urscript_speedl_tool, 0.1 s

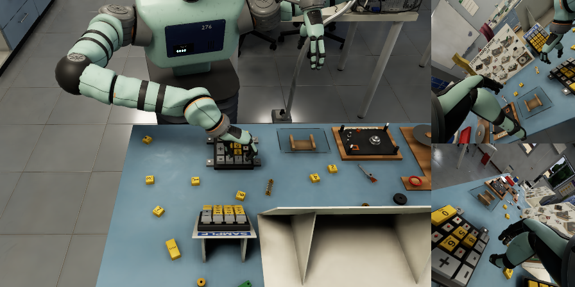R 61 703 626, 4 100 1, 99 -4 -13, 32, tips 13 17 104, 18 62 106, 3 62 106. L 242 509 806, 0 100 0, -24 0 97, 81, tips 13 10 103, 18 -89 104, 3 -90 105. Base. Camera 1575, 0 72 69, 100 0 0

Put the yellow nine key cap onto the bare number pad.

speedl(in_tool([-0.183, 0.039, 0.028, 0.01, -0.03, 0.41]), a=5) # right
rq_move(152) # right
set_thumb([0.000, 0.000, 0.000]) # right
set_index([0.000, 0.000, 0.000]) # right
set_middle([0.000, 0.000, 0.000]) # right
speedl(in_tool([0.000, 0.000, 0.000, 0.00, 0.00, 0.00]), a=5) # left
rq_move(0) # left
set_thumb([0.000, 0.000, 0.000]) # left
set_index([0.000, 0.000, 0.000]) # left
set_middle([0.000, 0.000, 0.000]) # left
set_base([0.000, 0.000, 0.00])
